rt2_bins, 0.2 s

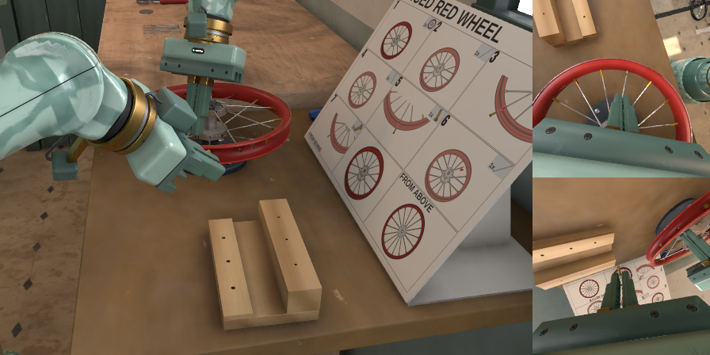R 625 8 114, 41 64 -65, -67 69 27, 5. L 543 170 80, -3 -42 -91, -100 7 0, 0. Base. Camera 806 -490 406, -19 84 -50, 97 24 3

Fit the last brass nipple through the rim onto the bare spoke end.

0 122 131 135 146 165 105 255 128 126 127 128 128 128 254 128 128 128
